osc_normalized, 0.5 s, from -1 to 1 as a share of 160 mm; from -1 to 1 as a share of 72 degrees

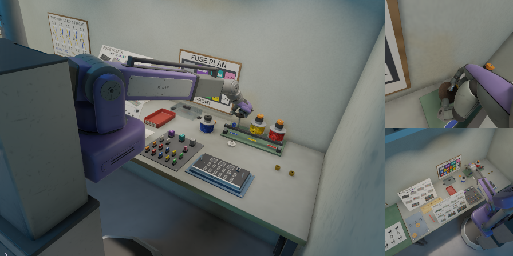R 767 -218 95, 27 21 -94, 61 -79 0, 18, tips 17 21 106, 17 74 105, 7 33 70, -8 28 64, -17 31 57. Base. Camera -396 -541 656, 77 40 -49, 50 -86 10

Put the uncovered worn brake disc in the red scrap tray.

[-0.020, 0.050, 0.444, 0.006, 0.000, 0.020, 0.94, -0.002, -0.039, 0.014, -0.007, 0.035, 0.015, 0.000, -0.002, -0.006, -0.006, 0.006, -0.004, -0.002, 0.003, -0.007, 0.000, 0.000, 0.000]
